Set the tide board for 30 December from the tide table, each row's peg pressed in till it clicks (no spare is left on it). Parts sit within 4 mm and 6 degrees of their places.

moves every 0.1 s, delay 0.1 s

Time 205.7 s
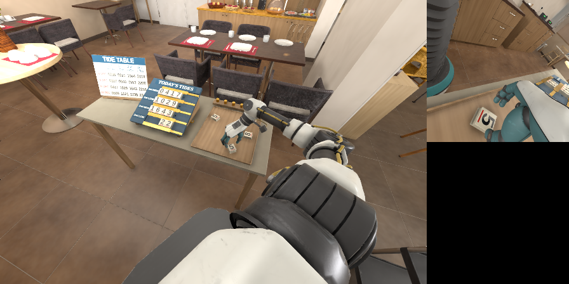C551 R526651372499600500406499467050t515514624i523579626m506579625r490540566l478539559e584585315 E460550

hold
hold
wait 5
R499502499
R499505499
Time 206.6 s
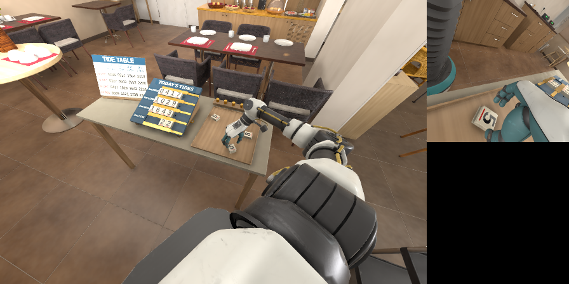C551 R527651372500600500406500466050t515514624i523579626m506579625r490540566l478539559e583585315 E460550

R499510499
R500513499
R500515500
R499514500
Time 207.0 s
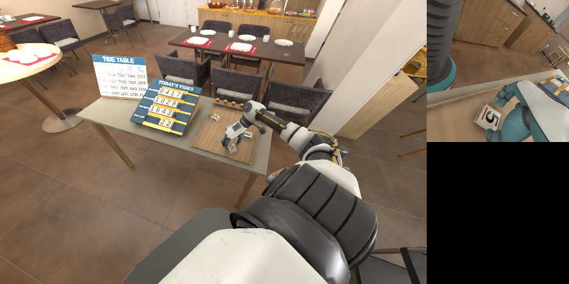C551 R527655372500600500406500466050t515514624i523579626m506579625r490540566l478539559e581589314 E460550

R499511499
R500507498
hold
hold
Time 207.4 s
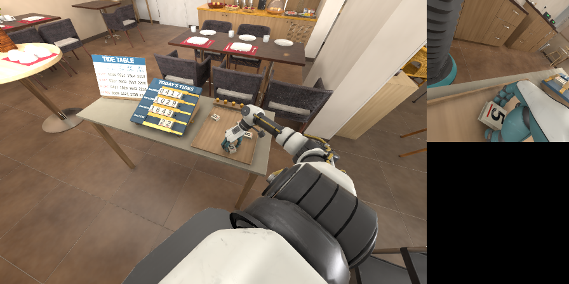C551 R527660372500600500406500466050t515514624i523579626m506579625r490540566l478539559e579594313 E460550

hold
R500498500t500505500i500495500m500495500
R501498500
Rt500505500i500494500m500495500
Rt500504500i500494500m500495500
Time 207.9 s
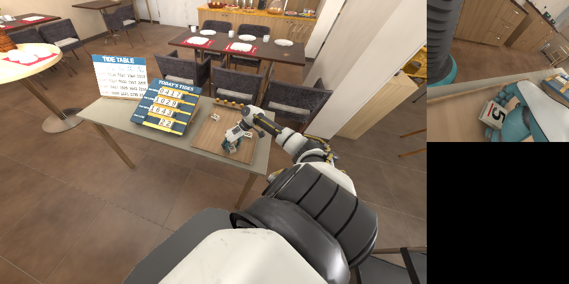C551 R527661373500600500406500467044t515517624i523576626m506576625r490540566l478539559e578594313 E460550

Rt500504500i500495500m500495500
Rt501500500
Rt501508499i500496499m500497499r500500499
Rt501517496i499492498m500494497r500500497l501501498
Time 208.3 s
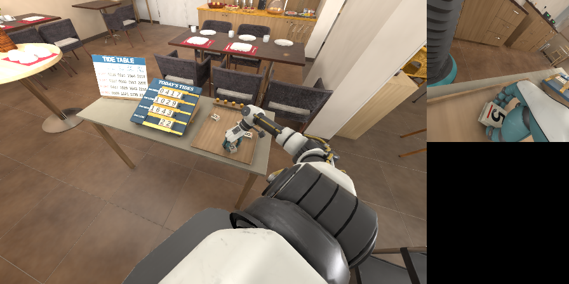C551 R527661373500600500406500467037t515519625i523572626m506572626r490540566l478539559e579593313 E460550

R500495499t502525494i499489497m500491497
R499489499501500500500t502523494m500491497r500500497l501501497
R498481500502502499500t502523494i499487497m499489497r500500497
R496476501503504498500r500500497l500500498
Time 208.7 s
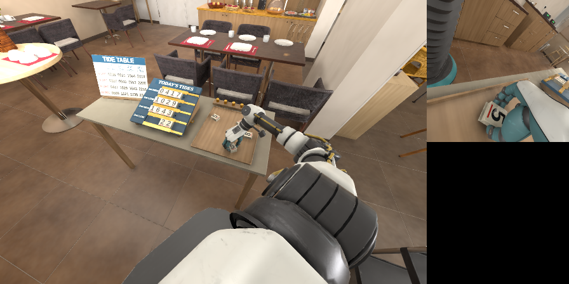C551 R527659373500600500406500467035t515521624i524571626m507571625r490540563l479540557e580592313 E460550

R489474501505508496500r500500497l500500498
R481475500508512494500t502523494r500500497l500500498
R471478498511516495500
R463481497514518497500t502522494r500501497l500501498
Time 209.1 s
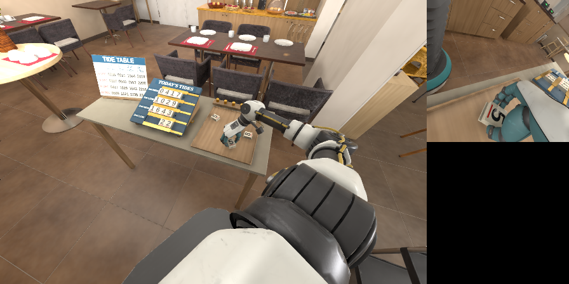C551 R523650374506600507403507477034t515521624i524571626m506571625r490540560l479540554e586583314 E460550

R460483497515518500500
R462484499515518502500
R465484502515519503500t502521495i499488497m500490497r499501499l500501498
R469484504515519504500
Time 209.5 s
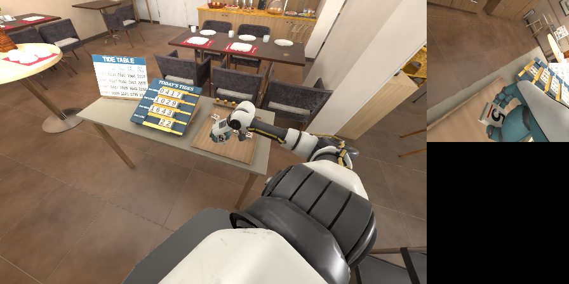C551 R509643374511596524401511503034t515521624i524571626m506571625r490541557l479541552e585589309 E460550

R474486503514517504500r499501499
R479488501511515503500i499489497m500491497r500502499
R485491500508511502500t501520495
R491493500505507501500
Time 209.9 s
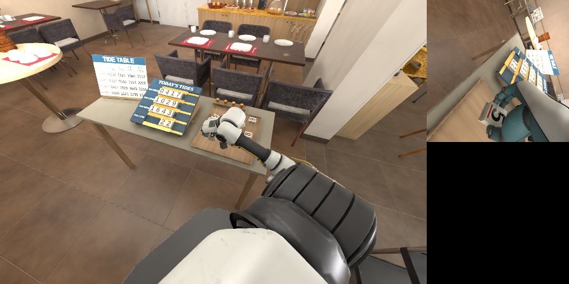C551 R498638376514592538404503528035t515521624i524570625m506571625r490542556l478542551e571611299 E460550

R496497500
R499498500501501500500
Rt502521495
hold
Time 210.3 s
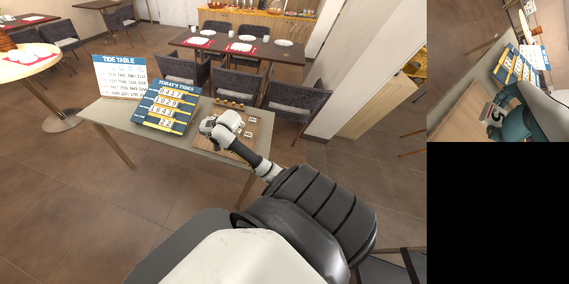C551 R496636376515590541406500535035t515521624i524570625m507571625r490543556l478542551e565616296 E460550

hold
B502501500
B508502500
R498499499 B517504500
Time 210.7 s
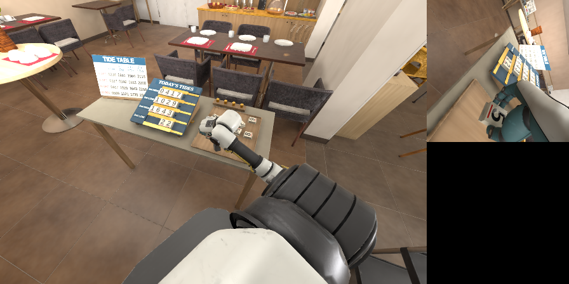C551 R496636376515590541406500535035t515521624i524570625m507571625r490543556l478542551e565616296 E460550

B527506500
B535508501
B540509501
B544510500
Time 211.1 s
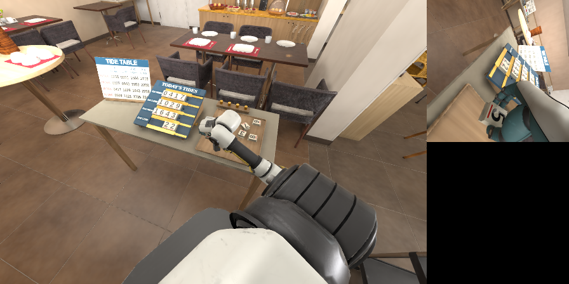C551 R496636376515590541406500534035t515521624i524570625m507571625r490543556l478542551e563617297 E460550

B546511500
B547511501
B545511501
B542510500
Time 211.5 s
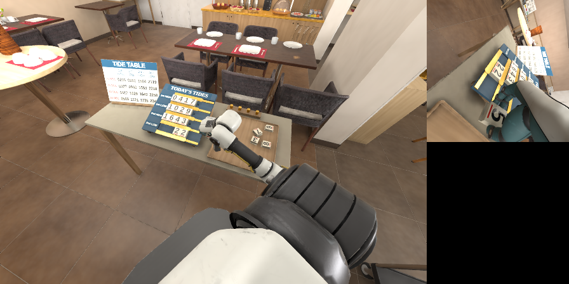C551 R496636376515590541406500535035t515521624i524570625m507571625r490543556l478542551e565616296 E460550

B537509500
Rt503521495i498489498 B531507501
B523505501
B514503500
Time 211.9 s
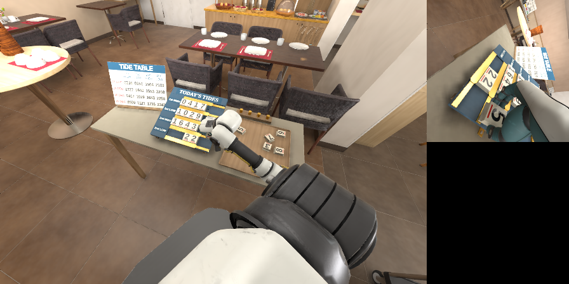C551 R497636376515590541406500535035t515521624i524570625m507571625r490543556l478542551e567616296 E460550

hold
hold
Rt502520495 B500500500
R498501496t502519495
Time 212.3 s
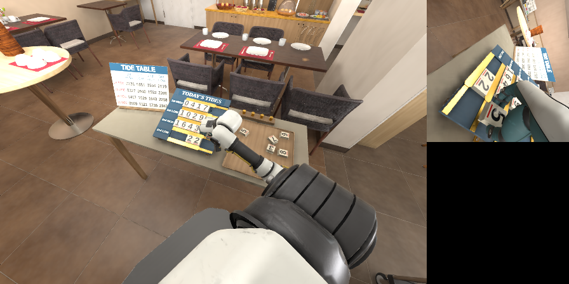C551 R497636375515590541406500535035t516521624i524571626m507571625r490543556l478542551e567616296 E460550

R495505495t502519496m499492498
R494510489
R495514484499500500500t502520495
R496517483
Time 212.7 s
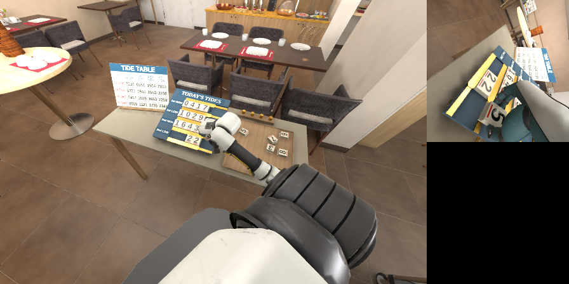C551 R496638374515590541406500534035t516521624i523571626m506571625r490543556l478542551e564618293 E460550

R497517486
R498516492t501519495i499489497
R499513498
R499510501
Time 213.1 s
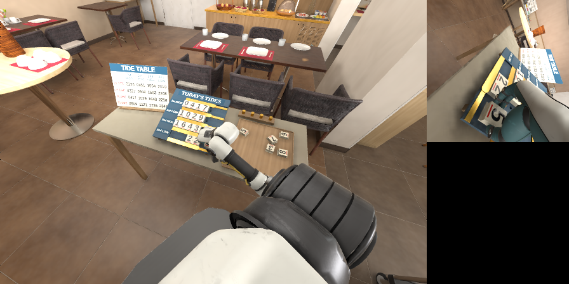C551 R494646369515590540406500534035t516521624i523571626m506571625r490543556l478542551e560622286 E460550

R500506501500501501500t501521495m500491497
R499503500t502522494i499488497m500490496
R499502499500500500500t502523494
R497501499498500500500
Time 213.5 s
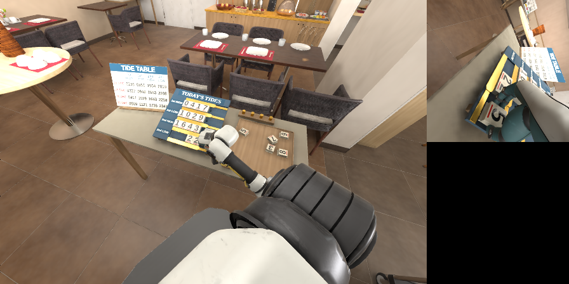C551 R495649369515590540406499535035t515521624i524571625m506571625r490543556l478542551e560623284 E460550

R497501499496500501500t502524494
R498501501493500503500
R498502504492500503500
R493501505494500502500t503523494m500490497
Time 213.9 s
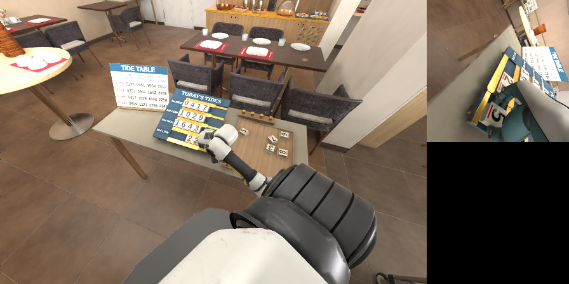C551 R494650369513593535406500535034t514521624i524570625m506571625r490543556l478542551e560622286 E460550

R488501505
R482501507
R479500508
R473499509
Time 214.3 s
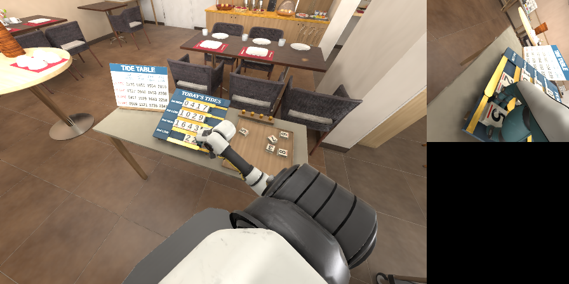C551 R490650371511595531406500535034t515521624i524570625m507570625r490543556l478542551e555623290 E460550

R471499510
R475498508
R483498505
R491498502501500500500
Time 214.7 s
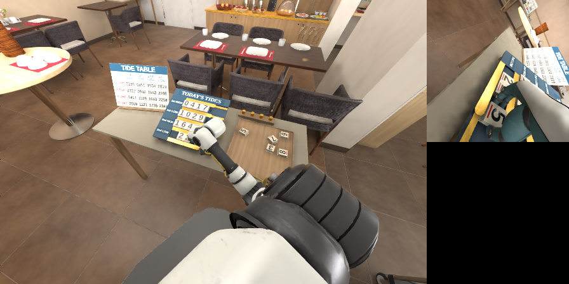C551 R480650375511595530406500535034t515521624i524570625m507571625r490543556l478542551e539626291 E460550

hold
hold
hold
R501498499t501511498i499494499m500495499
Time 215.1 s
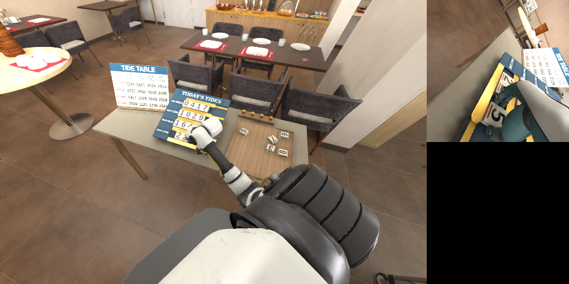C551 R478650375511594531406500535034t515521624i524570625m507571625r490543556l478542551e536627291 E460550

Rt500499500i500499500m500499500
R500494497t500498500i500502500m500502500
R499489495t500496500i500504500m500504500
R497479493t500494500i500509500m500508500r500499502l500499501
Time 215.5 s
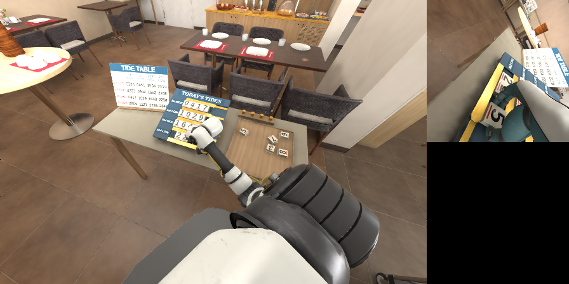C551 R478649375511594531406500535039t515518624i524572626m507572625r490543556l478542551e537627290 E460550

R496472491r500497503l501498505
R497466488500498499500t500497500i500505500r500498506l500499504
R500465488499496496500i500501500r500499504l501498504
R510470491498491491500t500501500l500499504
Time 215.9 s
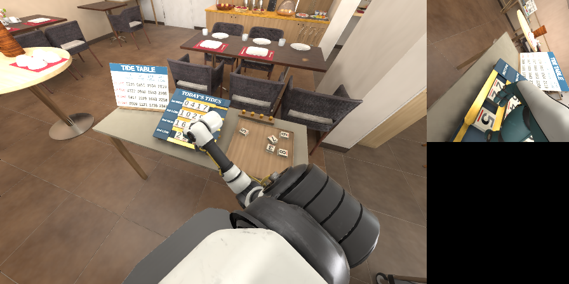C551 R477638371512594531406501534051t515513624i524580626m507579625r490540560l478540555e535626291 E460550

R521480496496486486500r500500502l501499504
R537493500493478480500m499500500r500500502
R550500504491473477500r500500502
R561506504489470476500r500500502l500500501
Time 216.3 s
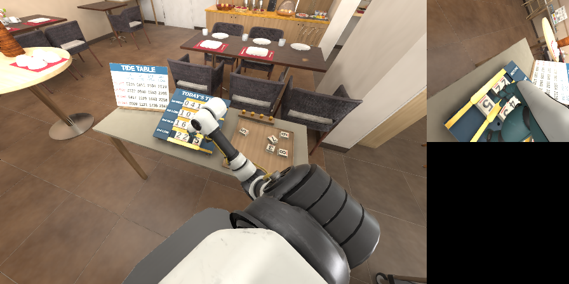C551 R488632370525592530403523510050t515514624i524579626m506579625r490541563l479539559e540622301 E460550

R566508503487470479500r500500502
R568509501485471483500r500500502
R569508499484473486500r500500502
R569507498484475490500
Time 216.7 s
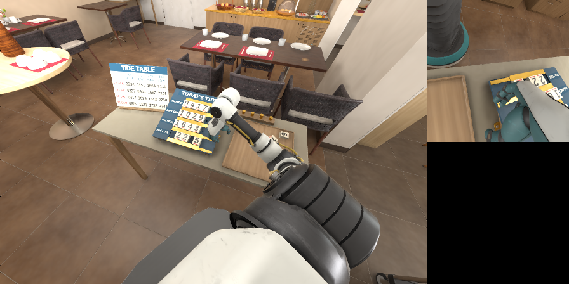C551 R515636371538588527418546466050t515514624i524579626m506579625r490540565l478539559e562607312 E460550

R569507496484477493500
R569507495483480497500
R569507494483481499500
R569506494484482502500
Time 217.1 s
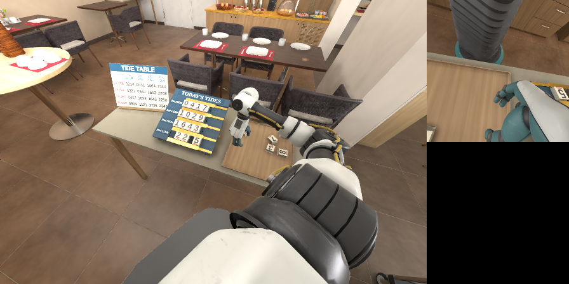C551 R543640370539590519438540433050t515514624i524579626m506579625r490540566l479539559e582585316 E460550

R568506494485483505500
R568506496486484508500
R566506497488486511500
R565507497490487513500
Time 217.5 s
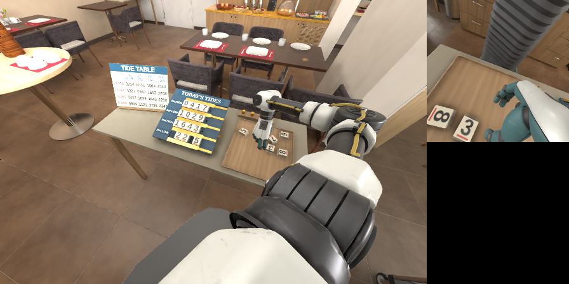C551 R571643368528596508454521414050t515514624i524579626m506579625r490540566l479539559e590565318 E460550

R562508497493488514500
R550511494496490514500
R536513491497492513500
R520511491498495509500
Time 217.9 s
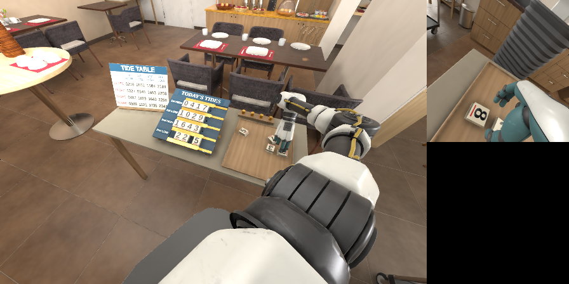C551 R593648367508600502464505407050t515514624i524579626m506579625r490540566l479539559e589569317 E460550

R509508492498497506500
hold
hold
hold
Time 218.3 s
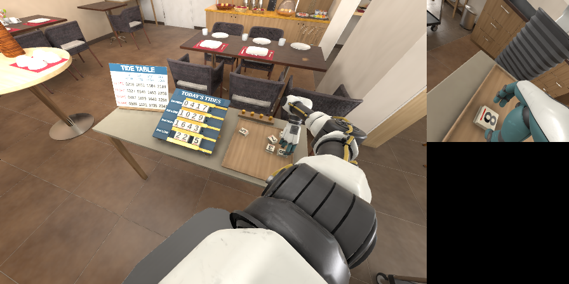C551 R597651365499600500468500405050t515514624i524579626m506579625r490540566l479539559e586576317 E460550

hold
R499498498500500500500
R498500497
R497502497
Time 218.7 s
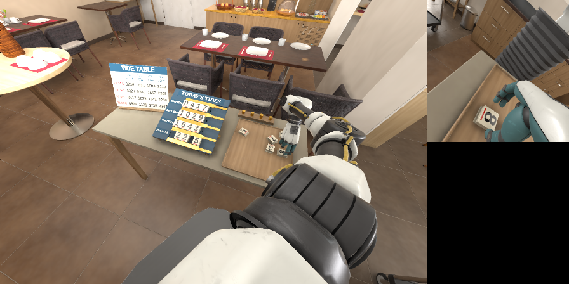C551 R597651365500600500468500405050t515514624i524579626m506579625r490540566l479539559e586576317 E460550

R497506497500499500500
R497511497
R497514497
R497515497
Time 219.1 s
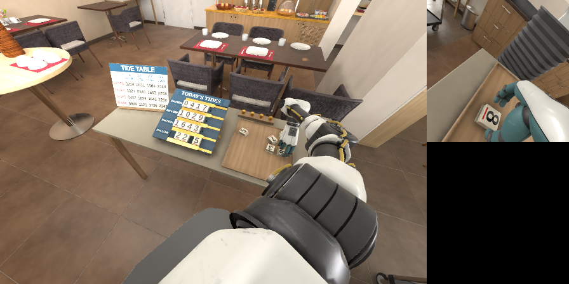C551 R597655365499600500469499405050t515514624i524579626m506579625r490540566l479539559e584580317 E460550

R498512498
R498508498
R498503497
hold
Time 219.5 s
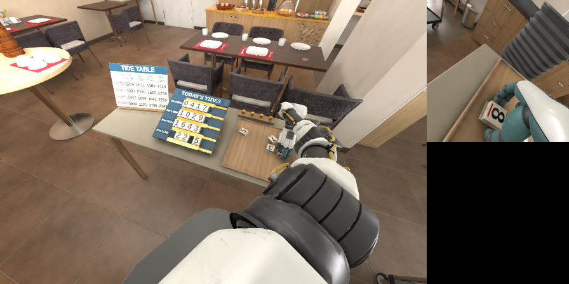C551 R596661365499600499469499405050t515514624i524579626m506579625r490540566l479539559e578586319 E460550

hold
hold
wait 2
R498496497
R498496496
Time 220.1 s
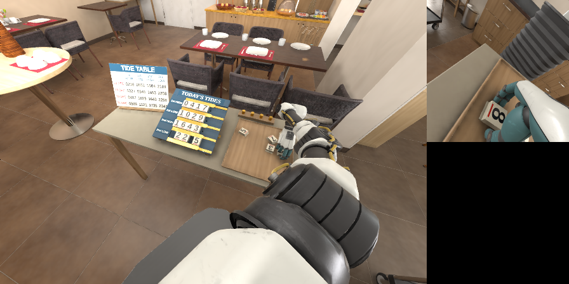C551 R596661365499600500469499405050t515514624i524579626m506579625r490540566l479539559e578586319 E460550

hold
hold
hold
R498498498t500510500i500495500m500490500
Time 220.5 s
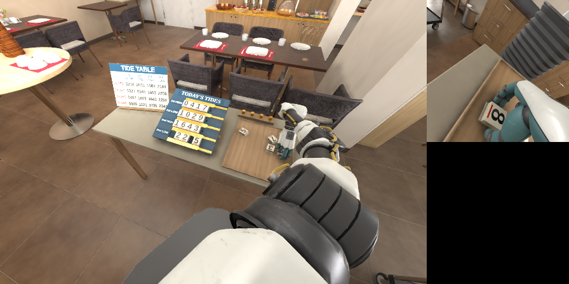C551 R596661364500600500469499405050t515514624i524579626m506579625r490540566l479539559e580585318 E460550

R499498499
Rt500505500i500494500m500495500
Rt500499500i500494500
Rt500503499i500498499m500497499
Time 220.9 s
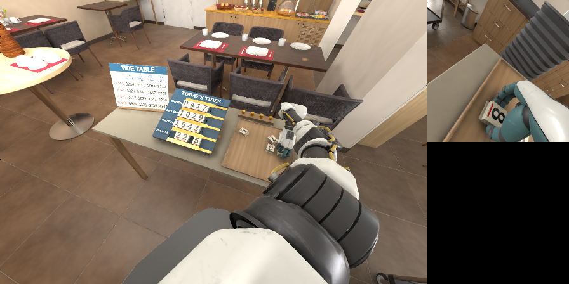C551 R596661365499600500469499405038t515520625i524574626m506573626r490540566l479539559e578586319 E460550

Rt501513498i499495499m500493498r500500498l500500499
Rt502522495i499493498m500489497r500500497l501500497
Rt502524494i499490498m500488496
R498495498i499489498m500487496r500500497
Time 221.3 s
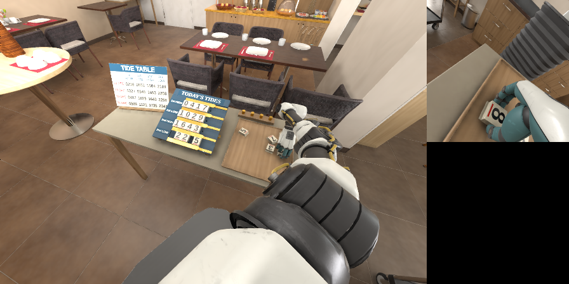C551 R596661365499600500469499405035t515522624i524573625m506572625r490540564l479539558e578586319 E460550

R499491498r500500497l501501498
R501484498501500500500l501501498
R501479498r500500497l500500498
R500475497r500500497l500500498
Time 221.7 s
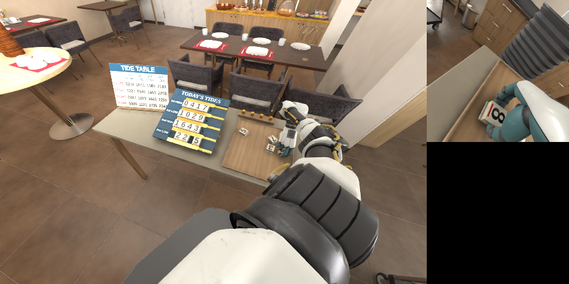C551 R597657365500600500469500405035t515522624i524572625m506571625r490540561l479540555e581584318 E460550

R497475497
R497480497r500501497l500501498
R496486497499500500500
R490492498499500498500
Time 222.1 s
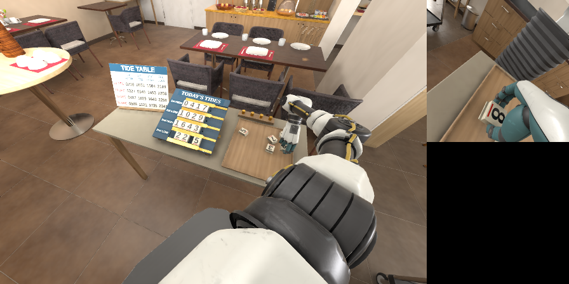C551 R596650365500600500469500405035t515522624i524572625m506571625r491541558l479540553e587574317 E460550

R482495500500501496500r499501499l500501499
R468497502500502492500
R454496503501503489500
R440495501503504486500r500501499
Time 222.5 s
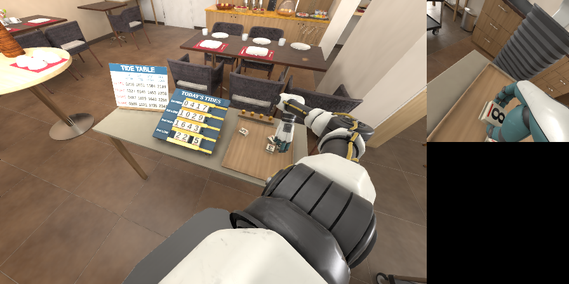C551 R588649366508600499467502406035t515522624i524572625m506571625r490542557l478541551e588572317 E460550

R433493499507505484500
R430493495511506485500
R429493493516507486500
R430495492522510489500
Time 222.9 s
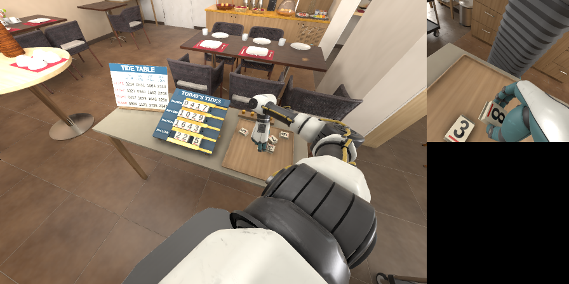C551 R562647366529595509463520409034t515522624i524572625m506571625r490542556l478541551e586578316 E460550

R432495492527514493500
R435493493530519499500
R437491494531524505500
R442489494529528511500
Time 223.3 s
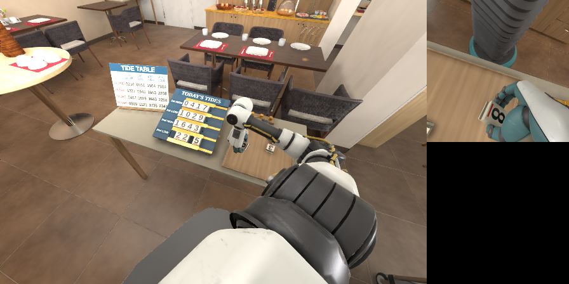C551 R536644365541584536448554433034t515522624i524572625m506571625r490542556l478541551e581592311 E460550

R447488494526530516500
R452488496521531521500
R455490497517532525500
R458494500513531527500
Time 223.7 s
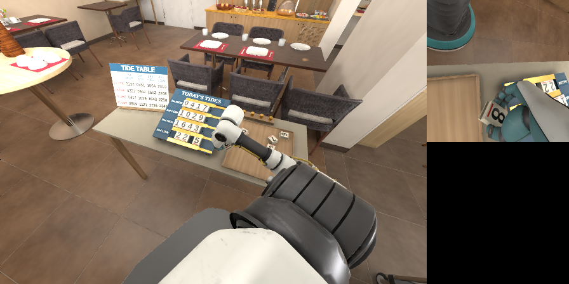C551 R515640363539580545416552481034t515522624i524572625m506571625r490542556l478541551e573608301 E460550

R459497502510530529500
R463500503506526528500
R468503504504521526500
R476504504502515519500
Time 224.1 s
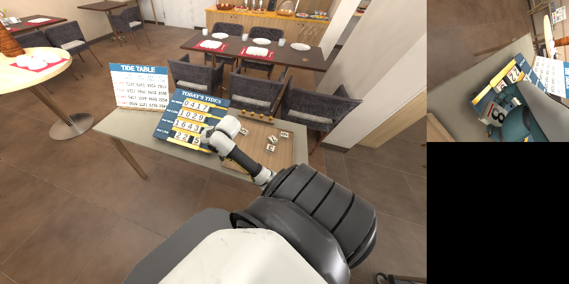C551 R499639364524587542404515523034t515522624i524572625m506571625r490542556l478541551e564620290 E460550

R484503502501509512500
R492501501501504506500
R497500500
hold
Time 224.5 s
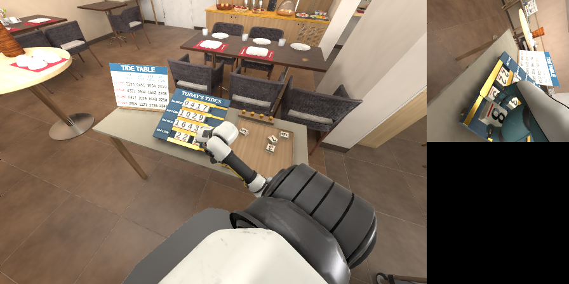C551 R493641366515590541406500534034t515522624i524572625m506571625r490542556l478541551e559624284 E460550

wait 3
R499500500
R499500501
hold
hold
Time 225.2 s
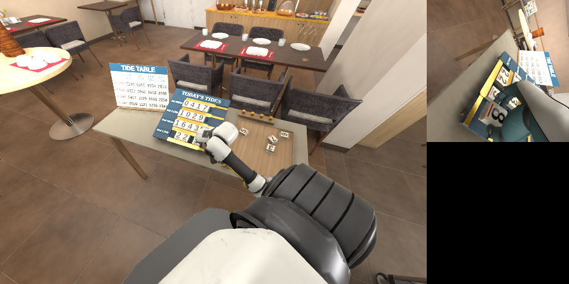C551 R493641366515590541406500534034t515522624i524572625m506571625r490542556l478541551e558624284 E460550

hold
R501504501
R503509504499500499500
R503513505
R502513506500499500500
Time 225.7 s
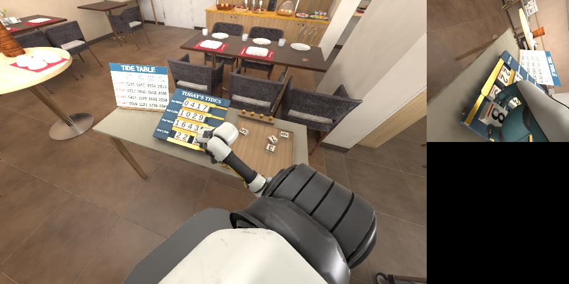C551 R494643367515590541406501534034t515522624i524572625m506571625r490542556l478541551e559623285 E460550

R502512505500499500500
R501509503
R499505501
R498503499
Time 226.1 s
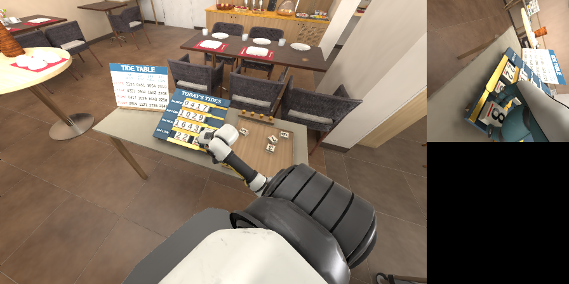C551 R495649369515590541406501533034t515522624i524572625m506571625r490542556l478541551e560623285 E460550

R498502498498500501500
R498501499496500501500
R498502501493500502500
R497502503491500503500
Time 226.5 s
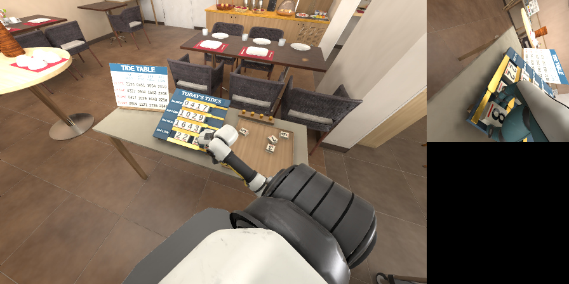C551 R494650369514591538406501533034t515522624i524572625m506571625r490542556l478541551e560623285 E460550

R493502504
R489501504497500501500
R483501506t501523494i500491498
R479501507
